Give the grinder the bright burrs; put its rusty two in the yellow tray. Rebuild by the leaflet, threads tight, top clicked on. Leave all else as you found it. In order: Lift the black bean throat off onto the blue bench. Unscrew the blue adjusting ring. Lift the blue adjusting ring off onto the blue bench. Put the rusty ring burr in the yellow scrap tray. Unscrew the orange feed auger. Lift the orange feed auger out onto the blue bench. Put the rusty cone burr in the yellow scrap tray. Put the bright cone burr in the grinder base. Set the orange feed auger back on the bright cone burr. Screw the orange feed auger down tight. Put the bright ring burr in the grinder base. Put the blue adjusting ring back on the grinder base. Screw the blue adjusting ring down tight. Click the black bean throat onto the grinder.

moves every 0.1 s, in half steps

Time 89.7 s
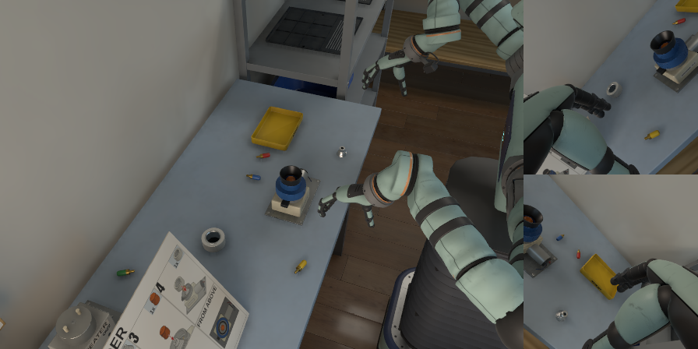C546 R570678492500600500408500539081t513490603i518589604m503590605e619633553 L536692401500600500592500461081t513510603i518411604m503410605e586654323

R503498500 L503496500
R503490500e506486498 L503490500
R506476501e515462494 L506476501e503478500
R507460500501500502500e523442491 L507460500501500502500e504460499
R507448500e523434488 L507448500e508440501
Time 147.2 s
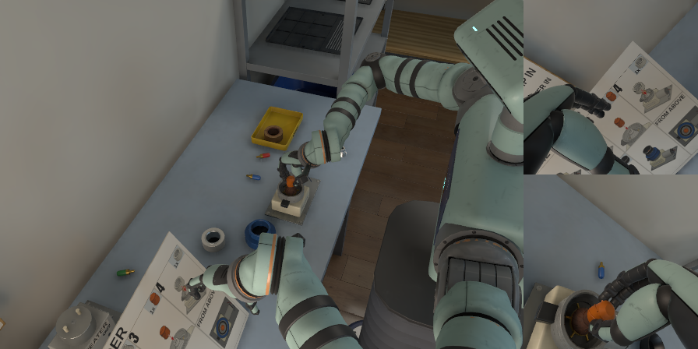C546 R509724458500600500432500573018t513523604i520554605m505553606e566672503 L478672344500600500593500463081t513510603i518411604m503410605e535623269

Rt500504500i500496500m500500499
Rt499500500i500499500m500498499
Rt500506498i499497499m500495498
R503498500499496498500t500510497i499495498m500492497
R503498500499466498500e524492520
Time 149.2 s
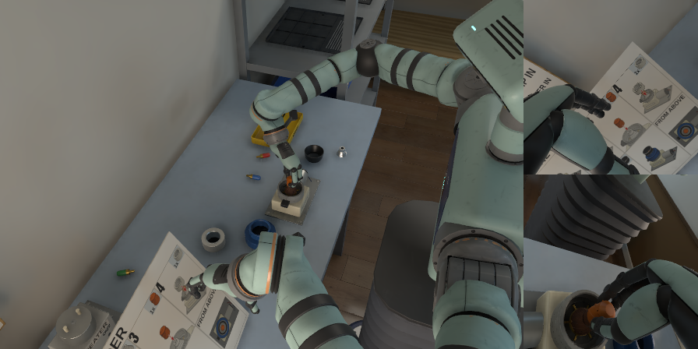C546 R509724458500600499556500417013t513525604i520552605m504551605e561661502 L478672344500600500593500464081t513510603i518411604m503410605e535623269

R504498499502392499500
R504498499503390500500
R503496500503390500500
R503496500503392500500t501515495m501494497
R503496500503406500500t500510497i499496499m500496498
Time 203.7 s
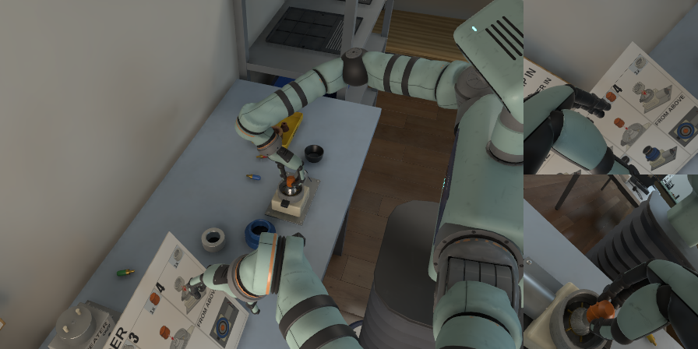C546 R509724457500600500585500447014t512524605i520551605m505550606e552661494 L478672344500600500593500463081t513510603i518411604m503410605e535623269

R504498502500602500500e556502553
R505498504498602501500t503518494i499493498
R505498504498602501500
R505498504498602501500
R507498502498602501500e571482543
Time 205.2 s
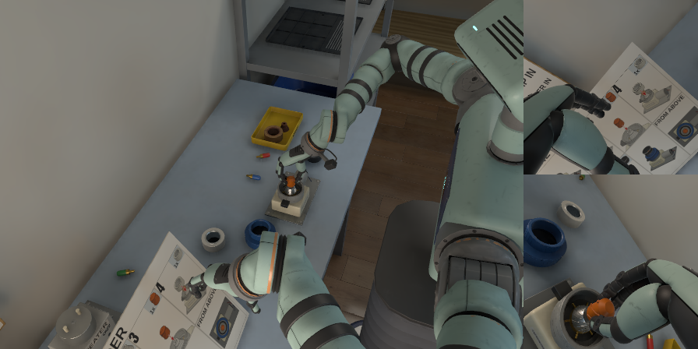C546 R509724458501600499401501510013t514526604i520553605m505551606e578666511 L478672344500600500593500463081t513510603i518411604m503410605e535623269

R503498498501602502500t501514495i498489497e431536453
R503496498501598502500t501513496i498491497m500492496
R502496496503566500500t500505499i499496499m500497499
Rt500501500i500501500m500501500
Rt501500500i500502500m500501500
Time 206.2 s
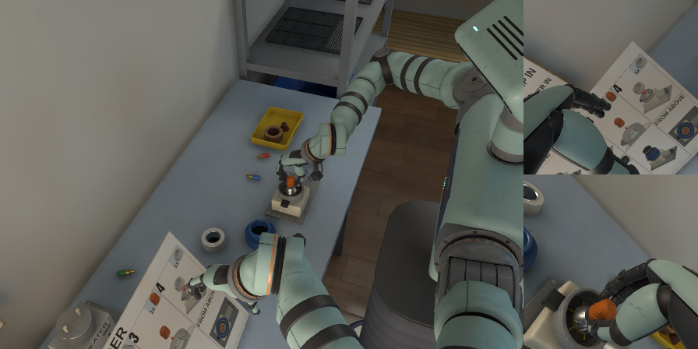C546 R509724457501600500413500549023t514521605i520558605m505556606e575670508 L478672344500600500593500463081t513510603i518411604m503410605e535623269

R504496502498396501500t499496500i500503500m500506499
R503498500497398500500m500501500
R503498500497400500500m500498500
R501496502497404500500t499500500
R500494503498410501500
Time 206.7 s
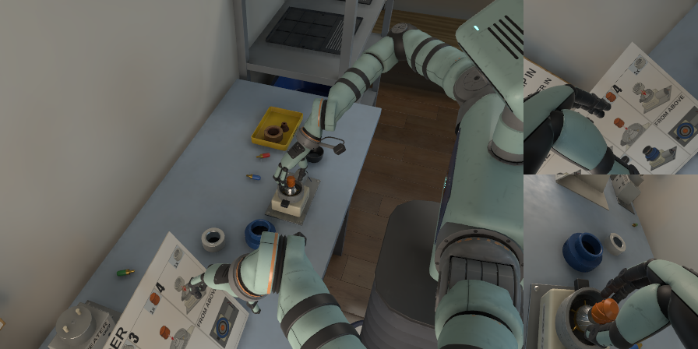C546 R510725458501600501414502448033t513516605i520562605m505563605e582657515 L478672344500600500593500464081t513510603i518411604m503410605e535623269

R500494503498412501500
R500496500497410500500
R500496497497404500500
R500496497497400500500
R503496498499398498500
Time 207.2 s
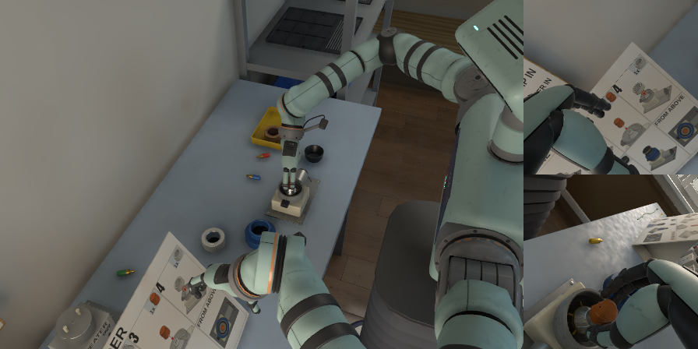C546 R509724458499600501476501403033t513517605i520562605m505562605e573660510 L478672344500600500593500463081t513510603i518411604m503410605e535623269

R503496498499398498500
R503496498500398497500
R502496499502398499500e426496445
R502496499502400499500
R502496499502398499500t500505500i500496500m500496500
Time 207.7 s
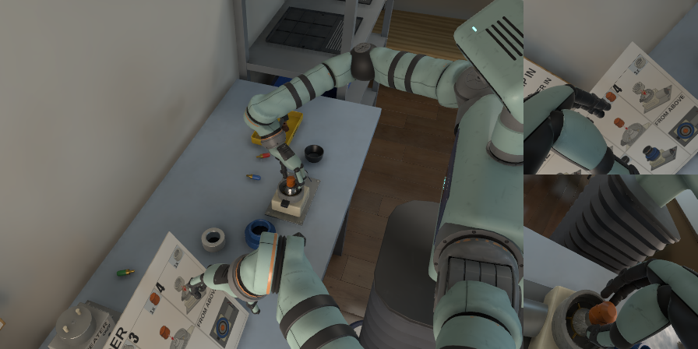C546 R509724458499600499566500425033t513517605i520562605m505562605e555662497 L478672344500600500593500464081t513510603i518411604m503410605e535623269

R503496500503398500500t500506500i500495500m500495500
R504496499503398500500t500506500i500495500m500495500
R503496500503398500500t500505500i500495500m500495500
R503496500503414500500t500500499i500495500m500495500
R503498500502454499500i500495500m500495500
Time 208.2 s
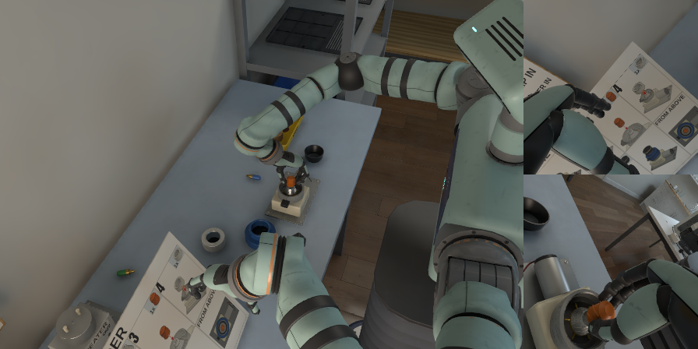C546 R509724458499600499600501510020t513523605i520556605m505556605e546661487 L478672344500600500593500463081t513510603i518411604m503410605e535624269

R503498500502486499500t500499500i500495500m500495500
Ri500495500m500495500
Ri499500500m500495500
R501496502500516500500t500505499i499497499m500498499
R501498502500556500500t501512497i499494498m500496497
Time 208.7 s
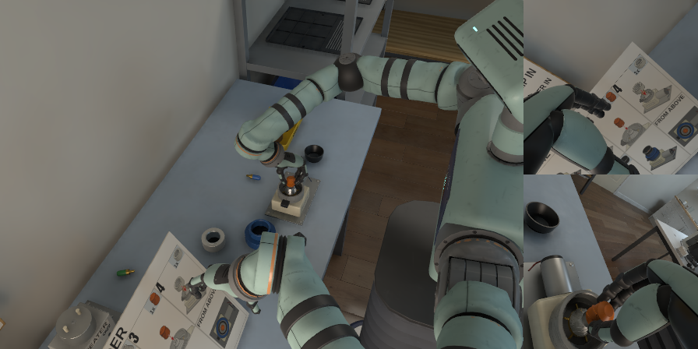C546 R509724458500600500598500518017t513522605i520552606m505550606e546660486 L478672344500600500593500463081t513510603i518411604m503410605e535623269

R501498502500588500500t501517495i499491497m499493496
R503498500498598501500t502515495
R504498502498602501500t503515496i498490497m499492497
R504496502500602500500m500492497
R504496502500602500500e555502552
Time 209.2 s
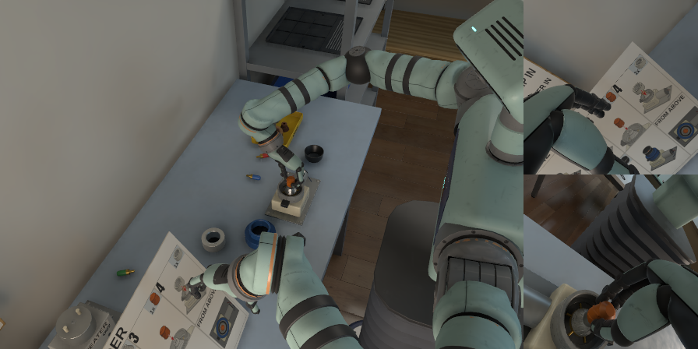C546 R509724458500600500581500441013t512524604i521550605m504550605e554662496 L478672344500600500593500463081t513510603i518411604m503410605e535624269

R504498502498602501500
R504498502498602501500
R505498504500602500500
R505498504500602500500e568484542
R505498504498602501500
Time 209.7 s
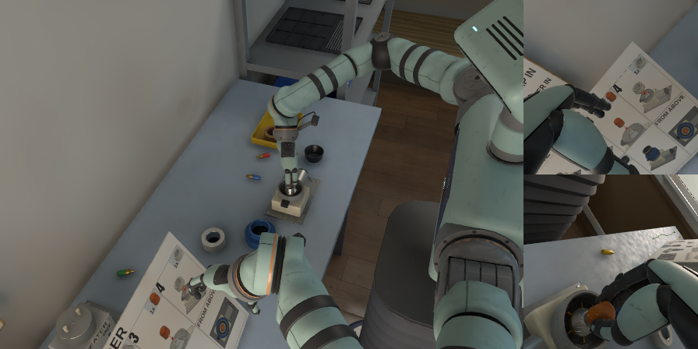C546 R509724457501600501487501401013t512524604i521550606m505550605e572660510 L478672344500600500593500463081t513510603i518411604m503410605e535623269

R505500504500598503500
R506500505501592502500
R507500502498586501500
R508500501497586500500e526516508
R508500501497590500500
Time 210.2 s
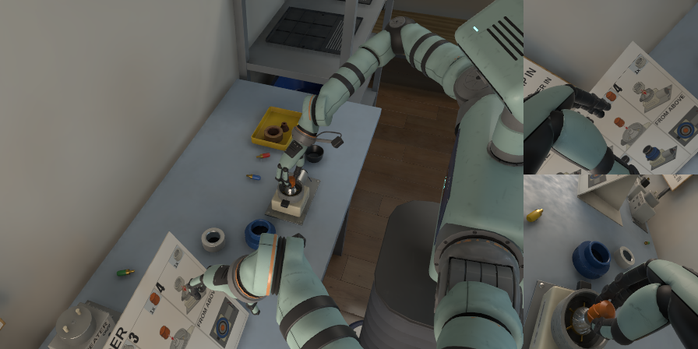C546 R509724458501600500416501446013t512525604i521551606m505551606e581655515 L478672344500600500593500463081t513510603i518411604m503410605e535623269

R507500500501594502500
R507498500501600502500t504513496i497489496m500490496
R506498501500602503500
R504500499501602502500
R506498498500602500500
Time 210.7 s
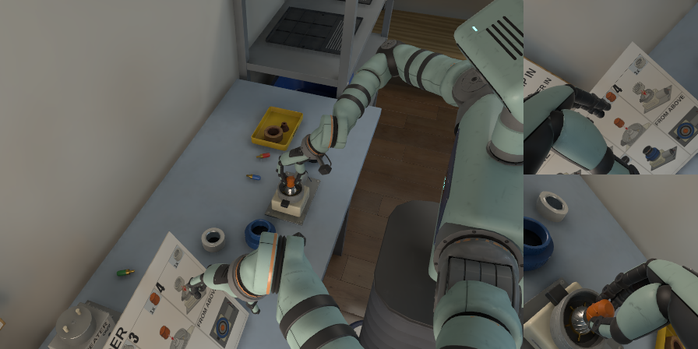C546 R509724458500600500407500537013t515525604i521551606m505550606e575669509 L478672344500600500593500463081t513510603i518411604m503410605e535623269

R505498496500600500500t501512496i497489496m500493497e428526449
R503498498503570500500t500506499i499495499m500497499
R503498498503528500500t499500500i501500500m500501500
Rt500499500i500501500
R504498499500498500500t500499500i500502500m500502500
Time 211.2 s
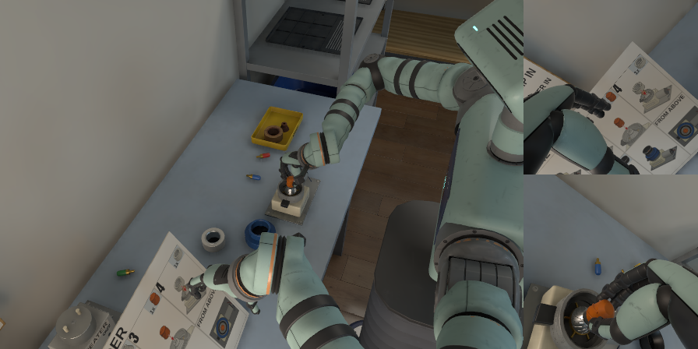C546 R509724458500600500437500578015t514524605i521552606m505551606e565672502 L478672344500600500593500463081t513510603i518411604m503410605e535623269

R504498499500468500500t500498500i499502500m500502500
R503498500499428498500t500496500i500503500m500504500
R503498500500404500500t499491500i500510499m500511499
R503498500500398500500t499494500i499509499m500512499
R503496500498398501500t499497500i499505499m500506499e554454537
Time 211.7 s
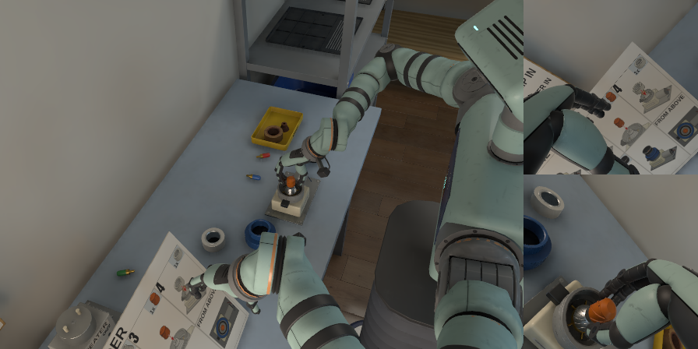C546 R509724458501600500406501533029t514518605i521560606m505559605e578669510 L478672344500600500593500463081t513510603i518411604m503410605e535623269

R503498500498398501500m500501500
R501498502497400500500t499500500
R501496502497404500500i500499500
R501494502498408501500m500499500
R500494503498412501500
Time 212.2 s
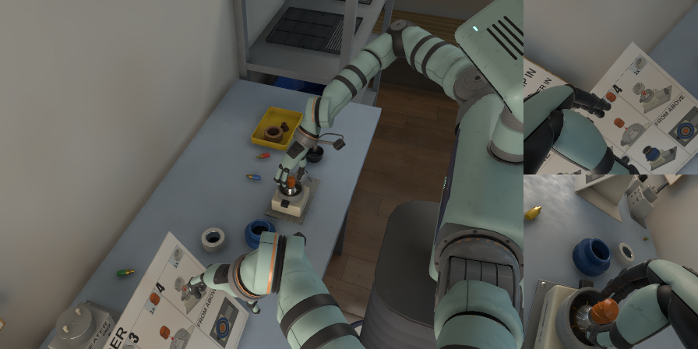C546 R510725458501600501418501443034t513516605i520562605m505563605e581655514 L478672344500600500593500464081t513510603i518411604m503410605e535623269

R498496501497412500500
R500494500497406500500
R503494498497400500500
R502496496499398498500
R500498497500398497500
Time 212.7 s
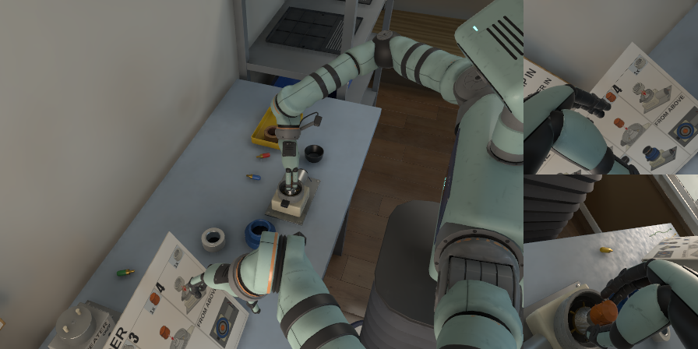C546 R509724458499600500493500400033t513516605i520562605m505562605e570661509 L478672344500600500593500464081t513510603i518411604m503410605e535623269

R502496499500398497500
R503496498502398499500
R503496498502398499500e430492442
R503496500502400499500t500504500i500496500m500497500
R503496500503400500500t500505500i500495500m500495500
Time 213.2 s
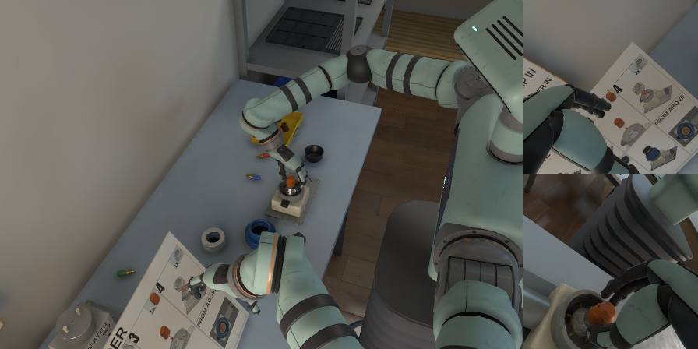C546 R509724458500600499584500445032t513517605i520561605m505562605e553661494 L478672344500600500593500464081t513510603i518411604m503410605e535623269

R503496500503398500500t500505500i500495500
R503496500504398499500t500505500i500495500m500495500
R503496500503410500500t500505500i500495500m500495500
R503498500502448499500t500504500i500495500m500495500
Rt499499500i500495500m500495500
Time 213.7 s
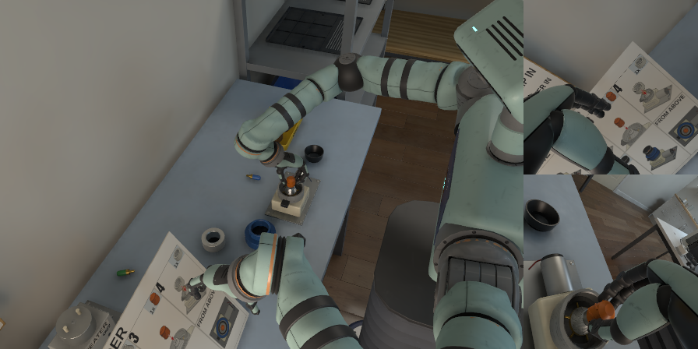C546 R509724458500600499598500522018t514523605i520553605m505554605e546661486 L478672344500600500593500463081t513510603i518411604m503410605e535623269

Ri500495500m500495500
R503496500t499502499i500499500m500499500
Rt500510498i499498499m500499499
Rt501517496i499495498m500496498
R503498500501514502500t501519494i498492497m500493496
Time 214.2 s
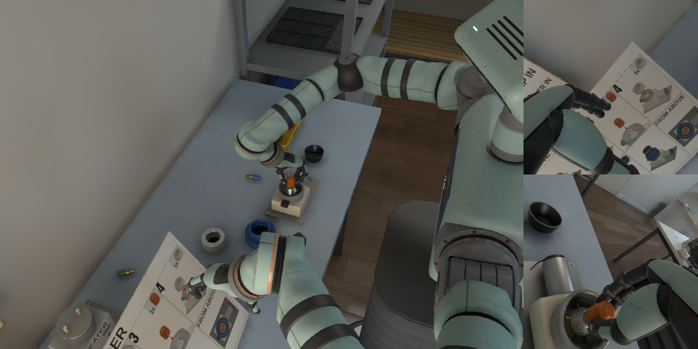C546 R509724458500600500597500523015t514524605i520551605m505552605e545660486 L478672344500600500593500463081t513510603i518411604m503410605e535623269

R503498500501552502500
R504496502500586500500i498491497m499492497
R506496501498598501500
R506498501498600501500
R503496500500602500500
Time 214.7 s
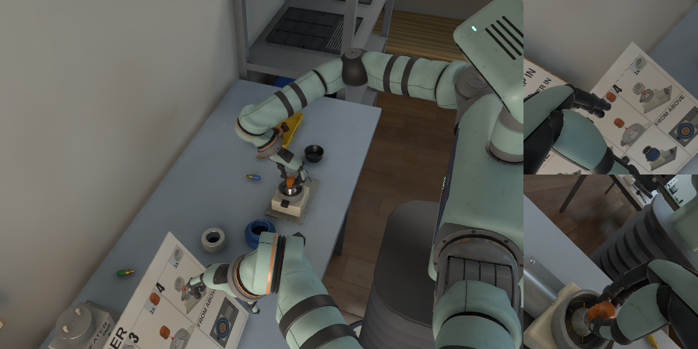C546 R509724458500600500587500451014t513525604i520550605m505551605e552661493 L478672344500600500593500463081t513510603i518411604m503410605e535623269

R503496500500602500500
R504498502498600501500e564500555
R504498502498600501500
R504498502498602501500
R504496502498602501500
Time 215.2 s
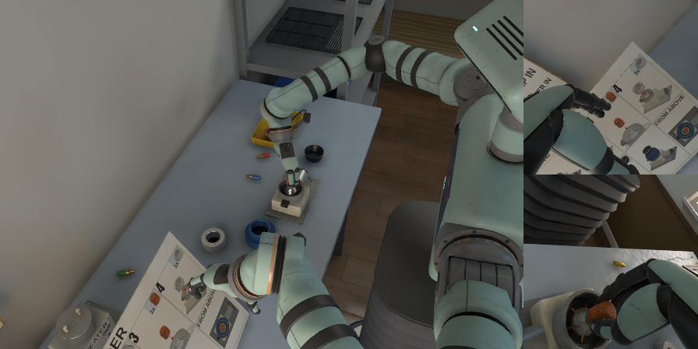C546 R509724458500600501518501402013t512525604i520550605m505552605e569661507 L478672344500600500593500463081t513510603i518411604m503410605e535623269

R504496502498602501500e561474537
R504498502500600503500
R504498502501592502500t504516495m500491496
R504498502500586500500
R506498501498586501500e525516507
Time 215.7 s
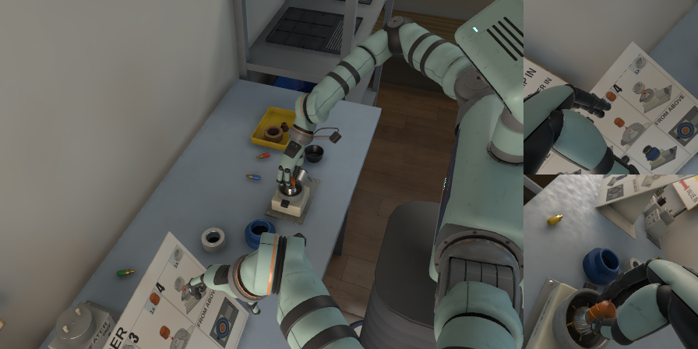C546 R509724457501600501427501432013t512525604i520551605m505552605e579652514 L478672344500600500593500464081t513510603i518411604m503410605e535623269

R506498501498588501500
R507498502501594502500
R504496502502600503500
R502496503502604503500t508514496i498491497m499488495
R502496503501604502500
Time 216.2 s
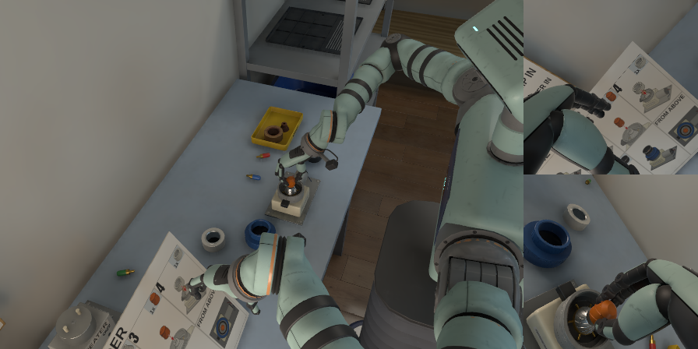C546 R509724457501600499401501516012t508527603i521550605m505554606e578666512 L478672344500600500593500464081t513510603i518411604m503410605e535623269

R504496505501602502500t511514496
R504496505503602500500
R504496502503576500500t514514496i497491497
R503496498504534502500
Rt515514496i496488496m500493497
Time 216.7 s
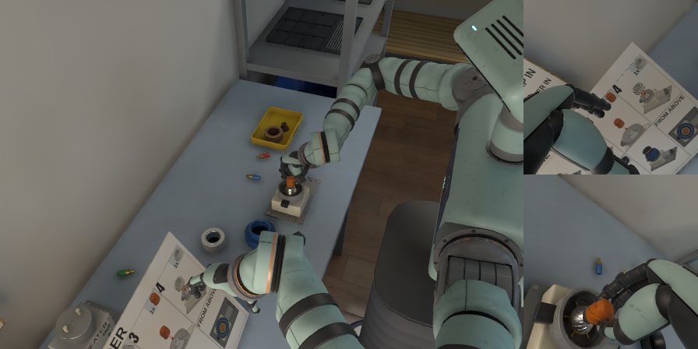C546 R509724458499600499437500577010t507528603i521552606m505548604e566673502 L478672344500600500593500463081t513510603i518411604m503410605e535623269

hold
R502496499500500500500
hold
Ri498487495m500496498
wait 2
R498496494t507508498i498493497m500498499
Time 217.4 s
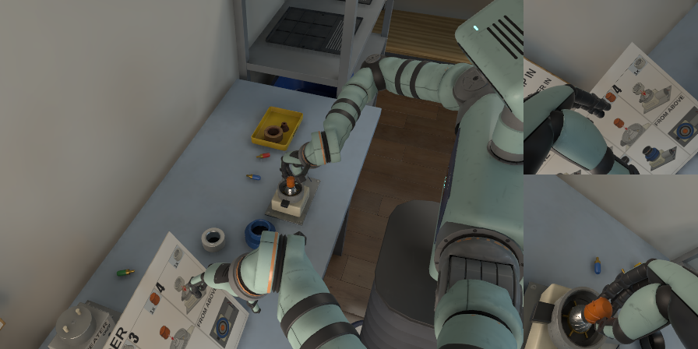C546 R510724459499600499437500577009t508528604i521552606m505547603e566673502 L478672344500600500593500463081t513510603i518411604m503410605e535623269

R499496491502500499500t501501500i499499500m499500500
Rt500499500i500501500m500501500
Rt501498500i500501500m500501500
Rt502497500i500501500m500501500
Rt502497500i499502500m500502500
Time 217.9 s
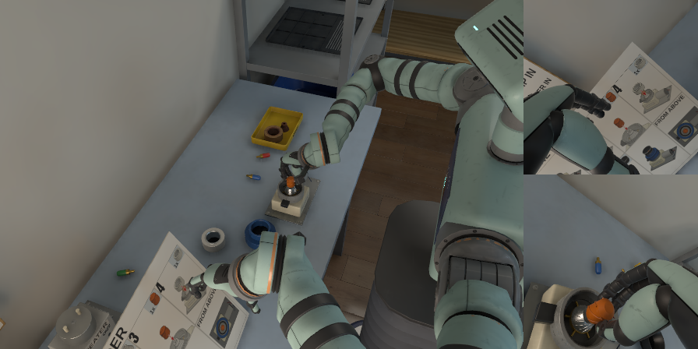C546 R509724458500600500437500578014t507526604i521555606m504550604e565673502 L478672344500600500593500464081t513510603i518411604m503410605e535623269

R500496497t504492500i499508499m501509500
Rt504491501i499510499m501513500
Rt504494501i500506499m501513500
Rm500505501
R503496500500498500500i500499500m500500501
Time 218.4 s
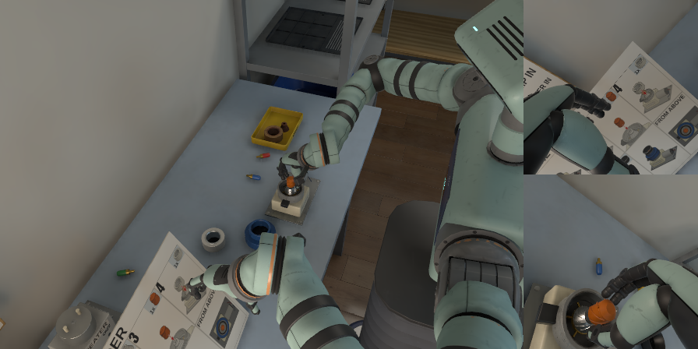C546 R509724457500600500437500577034t512517605i520563605m505564605e565673502 L478672344500600500593500464081t513510603i518411604m503410605e535623269

hold
Ri500499500
Rm500499500
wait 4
R502498503
hold
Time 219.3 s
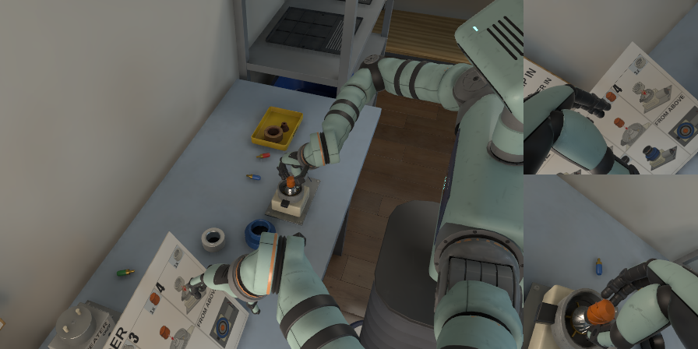C546 R509724458500600500436500577033t512517605i520562605m505562605e565673502 L478672344500600500593500463081t513510603i518411604m503410605e535623269

hold
hold
R503472500500492500500
R502448499500486500500t501497500i500502500m500503500
R485446489500480500500t501491500i500508500m500508500
R465458479500476500500t501486500i500513500m500513500
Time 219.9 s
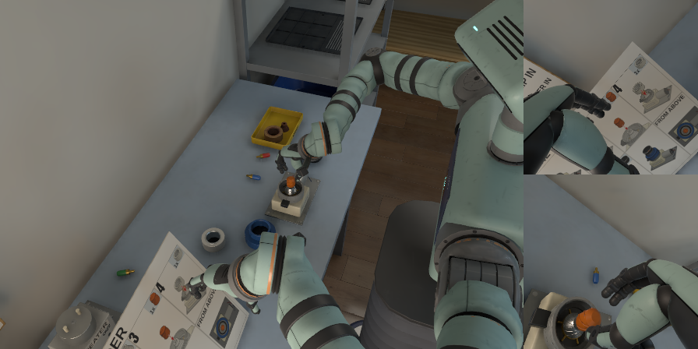C546 R508716457500600500429500570038t513514605i520565605m505565605e565668503 L478672344500600500593500463081t513510603i518411604m503410605e535623269

R445486466500474500500t500484500i500516500m500515500
R429512457500474500500
R423524452501474502500
R423526452500474503500
R424526454500474503500
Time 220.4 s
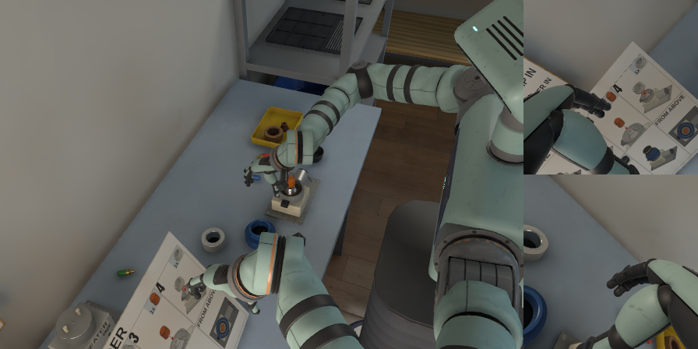C546 R491718446501600501415501553069t513498605i520580605m505580605e555672492 L478672344500600500593500464081t513510603i518411604m503410605e535623269

R424526454500474503500
R424526454500474503500
R424526454498474501500
R427526454498474504500
R432524458498474504500
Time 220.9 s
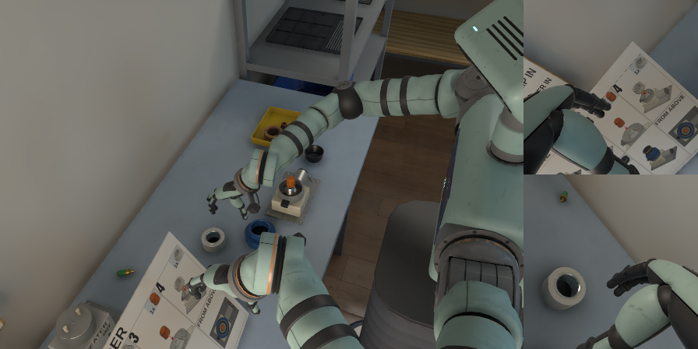C546 R467727432501600500404501529070t513498605i520580605m505580605e544675476 L478672344500600500593500464081t513510603i518411604m503410605e535623269

R445518466500480503500
R462512475500486503500
R482504489
hold
hold
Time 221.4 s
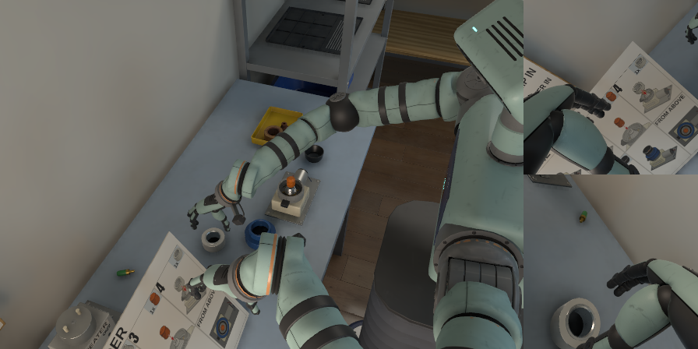C546 R458730426500600500402500518070t513498605i520580605m505580605e540675466 L478672344500600500593500463081t513510603i518411604m503410605e535623269

hold
R503514500
R503528500
R503534500
R504536502t500502500i500496500m500498500e501510487
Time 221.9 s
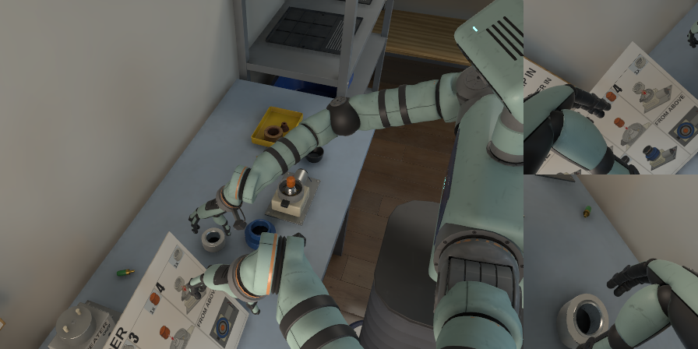C546 R458736426500600500402500518070t513498605i520580605m505580605e541677464 L478672344500600500593500463081t513510603i518411604m503410605e535623269

R504532502t500504500i500494500m500495500
R503522500t500504500i500494500
R503512500t500504500i500494500m500495500
Rt500504500i500494500m500495500
R503496500500498500500t500504500i500499500m500495500
